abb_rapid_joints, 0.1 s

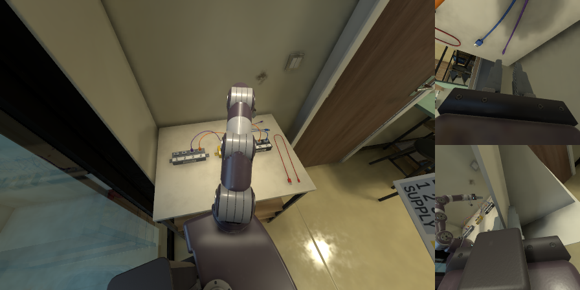R joints 41 18 27 86 -109 -93 77, 468 -264 334, 43 88 -22, 72 -48 -49, 7. L joints 64 61 -2 68 48 40 -88, 424 690 107, 59 10 -80, -18 98 -1, 23. Torso joints 712. Base. Head 70 52. Camera -32 72 741, 21 58 -79, 94 -34 0
T_ROB_R: MoveAbsJ [41.2,18.0,26.6,86.3,-109.4,-92.7,77.3], vmax, fine, tool0;
T_ROB_R: g_MoveTo 7.1;
T_ROB_L: MoveAbsJ [64.1,61.2,-1.9,67.7,48.2,40.3,-87.8], vmax, fine, tool0;
T_ROB_L: g_MoveTo 23.4;
Set_torso [712.2];
Set_base [0.0,0.0,0.0];
Set_head [69.9,52.0];

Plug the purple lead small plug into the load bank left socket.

T_ROB_R: MoveAbsJ [41.3,18.1,26.8,86.5,-108.8,-93.2,76.7], vmax, fine, tool0;
T_ROB_R: g_MoveTo 0.0;
T_ROB_L: MoveAbsJ [60.4,68.1,-4.7,58.5,42.8,41.2,-78.1], vmax, fine, tool0;
Set_base [-0.1,-0.1,0.0];
